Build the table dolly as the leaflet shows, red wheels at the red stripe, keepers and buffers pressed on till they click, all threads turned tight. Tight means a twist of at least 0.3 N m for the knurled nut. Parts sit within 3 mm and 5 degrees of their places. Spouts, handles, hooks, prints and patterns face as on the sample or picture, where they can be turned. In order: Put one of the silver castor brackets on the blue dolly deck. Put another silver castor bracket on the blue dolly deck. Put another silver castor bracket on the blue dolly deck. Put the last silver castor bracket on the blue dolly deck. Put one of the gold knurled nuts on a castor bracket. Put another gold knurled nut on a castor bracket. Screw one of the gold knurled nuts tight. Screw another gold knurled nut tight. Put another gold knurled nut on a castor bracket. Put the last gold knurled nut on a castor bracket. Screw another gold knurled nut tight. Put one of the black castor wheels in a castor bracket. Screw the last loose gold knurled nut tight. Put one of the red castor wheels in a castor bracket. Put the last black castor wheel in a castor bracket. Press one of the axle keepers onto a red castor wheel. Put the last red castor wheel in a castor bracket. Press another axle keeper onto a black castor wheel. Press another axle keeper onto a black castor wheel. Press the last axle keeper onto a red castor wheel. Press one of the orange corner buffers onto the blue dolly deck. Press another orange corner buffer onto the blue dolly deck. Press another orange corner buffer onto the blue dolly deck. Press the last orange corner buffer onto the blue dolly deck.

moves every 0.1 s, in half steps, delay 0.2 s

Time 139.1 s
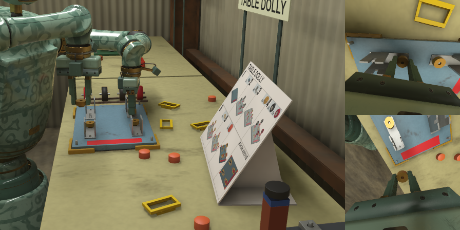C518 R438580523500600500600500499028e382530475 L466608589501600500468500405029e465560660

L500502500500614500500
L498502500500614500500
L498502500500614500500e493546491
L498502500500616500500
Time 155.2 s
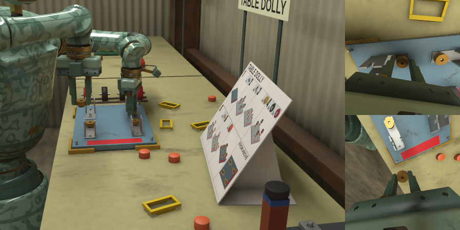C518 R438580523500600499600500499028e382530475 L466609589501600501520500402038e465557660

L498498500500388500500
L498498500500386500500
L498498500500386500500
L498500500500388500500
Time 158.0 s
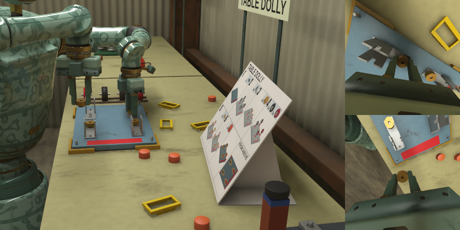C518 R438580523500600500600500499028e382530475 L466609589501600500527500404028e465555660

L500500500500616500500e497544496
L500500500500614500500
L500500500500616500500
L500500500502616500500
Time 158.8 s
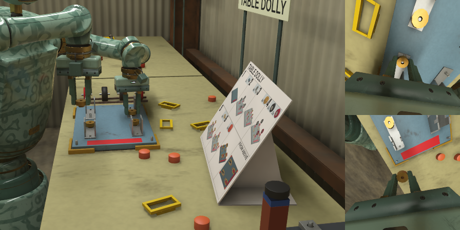C518 R438580523500600500600500499028e382530475 L466609589500600500400500493028e464572658

L498500498500616500500
L498500498500608500500
L498500498500566500500
L498500498500522500500
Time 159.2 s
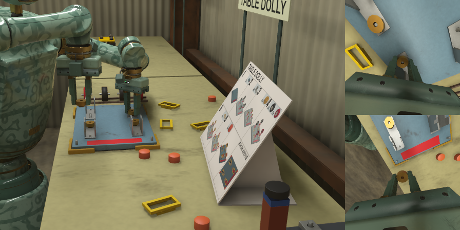C518 R438580523500600499600500499028e382530475 L466609589500600500434500575028e462579656

L498500498500504500500
hold
L498500498500500500510
hold
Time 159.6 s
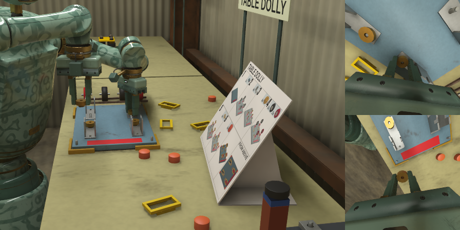C518 R438580523500600499600500499028e382530475 L466609589500600500437500578028e461580655

hold
hold
L498498502500492500500
L498498500500452500500e501492504
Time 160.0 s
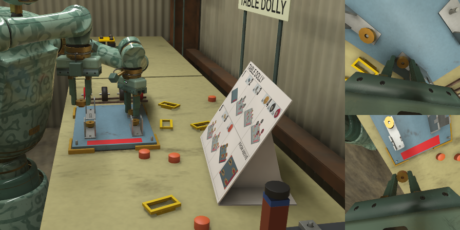C518 R438580523500600500600500499028e382530475 L466609589500600500437500578038e461580655

L500498500500410500500
L500498500500392498500
L500500502500388498500
L500498502498388500500
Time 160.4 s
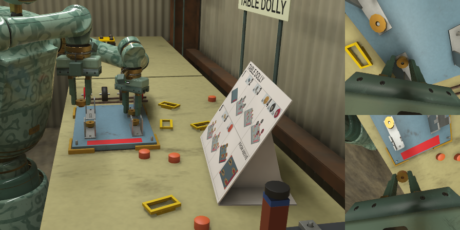C518 R438580523500600499600500499028e382530475 L466609589500600500405500531038e463575657

L498498500498388500500e507470509
L498498500500388500500
L500498500500388500500
L500498502500388500500
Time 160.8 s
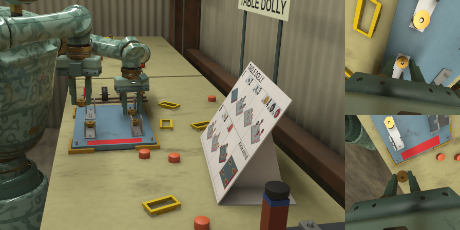C518 R438580523500600499600500499028e382530475 L466609589501600500420501440038e464568659

L498498502500390500500
L498498500500390500500
L498498500498388500500e500472502
L498498502500388500500
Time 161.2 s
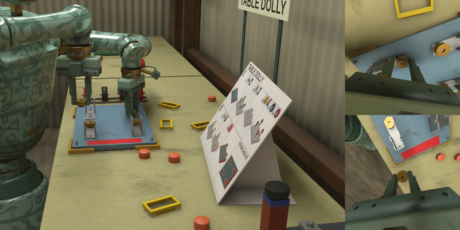C518 R438580523500600499600500499028e382530475 L466609589501600500483501402038e465559660

L498498502500390500500
L500498500500388500500
L500498500500388500500
L498498500500388500500
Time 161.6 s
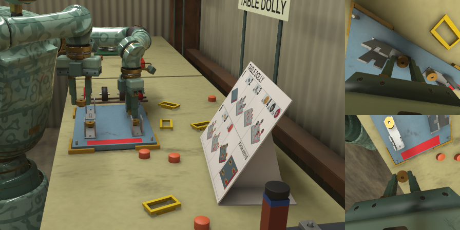C518 R438580523500600499600500499028e382530475 L466609589501600501571500430038e465552660

L498498500500390500500
L498498500500390500500
L498498500500390500500
L498498500500388500500
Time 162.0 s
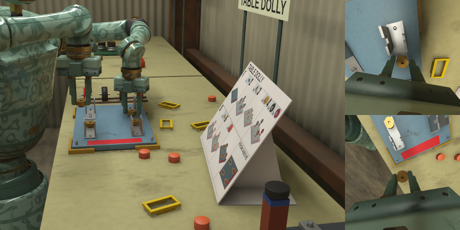C518 R438580523500600499600500499028e382530475 L466609589500600501600500496038e464544659

L498498500500396500500
L500498500500434500500
hold
hold
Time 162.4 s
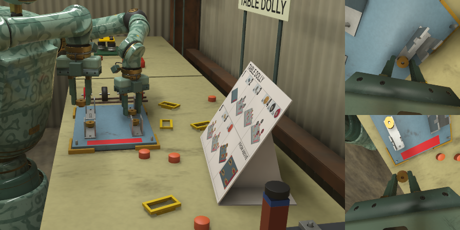C518 R438580523500600499600500499028e382530475 L466609589500600501578500562038e463537658

hold
L498500500500514500462
L498500500500534500500
L498500502500566500500
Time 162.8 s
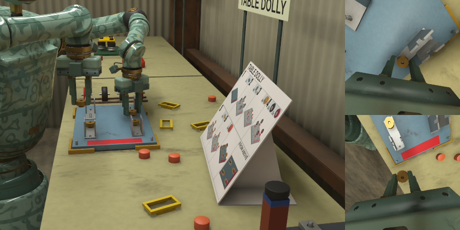C518 R438580523500600499600500499028e382530475 L466609588500600501580500560030e463537658

L498500500500596500500
L498500502500610500500
L498498502500612500500
L498498502500610500500
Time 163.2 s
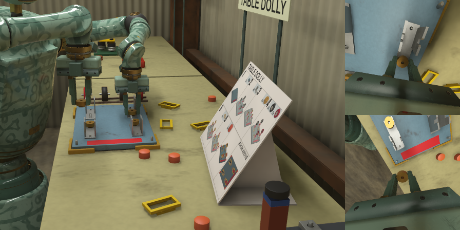C518 R438580523500600500600500499028e382530475 L466609589500600501600500499029e464544659

L500498502500610500500
L500498500500612500500
L500498500500610500500
L500498500500610500500
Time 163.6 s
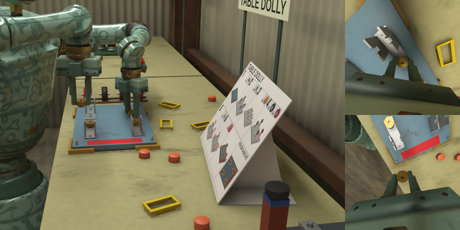C518 R438580523500600500600500499028e382530475 L466609589501600500557500418029e465551660

L500498500500610500500
L500498500500610500500
L500498500500612500500
L500498500502612500500e497542494
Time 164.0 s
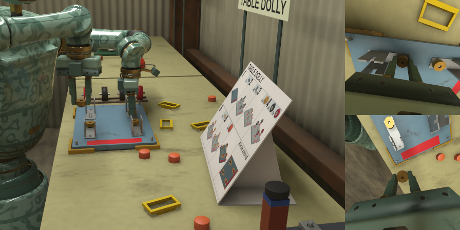C518 R438580523500600500600500499028e382530475 L466609589501600500487500401029e465559660

L500498500502610500500
L500498498500612500500
L500498498500604500500
L500498498500564500500
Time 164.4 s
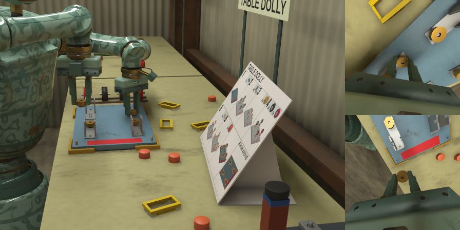C518 R438580523500600499600500499028e382530475 L466609589500600500412500453029e464568659

hold
L500498498500508500500
hold
hold
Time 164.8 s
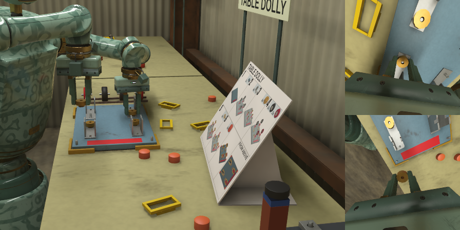C518 R438580523500600499600500499028e382530475 L466609589500600500405500468029e464570659

L498498498500506500510
hold
hold
L498500500
L498488500500500500500
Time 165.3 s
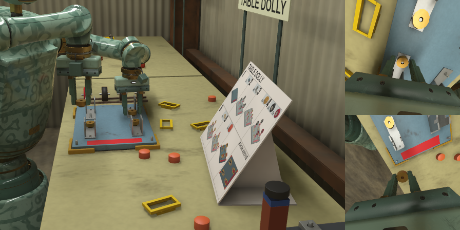C518 R438580523500600500600500499028e382530475 L467609589500600500404500471039e464570659

L498466500
L498446500500504500500
L498436500500510500500
L496440501500526500500
